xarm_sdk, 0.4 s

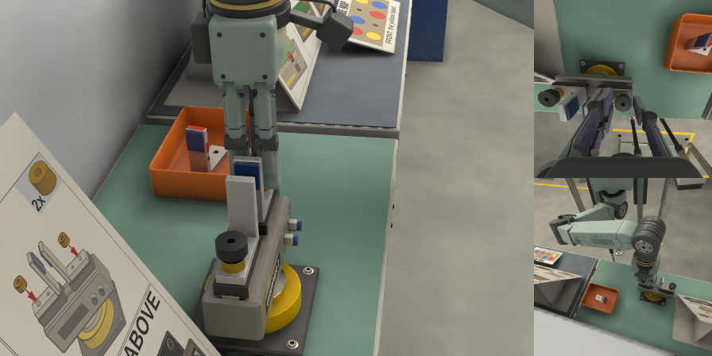R 665 174 135, 0 0 -100, -12 -99 0, 32. Camera 638 784 523, 3 -83 -56, -100 0 -5
arm.set_servo_cartesian([664.7, 174.1, 135.0, -179.9, 0.2, -7.2])
arm.set_gripper_position(228)

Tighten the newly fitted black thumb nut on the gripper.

arm.set_servo_cartesian([665.0, 173.5, 135.7, -179.9, 0.2, 43.6])
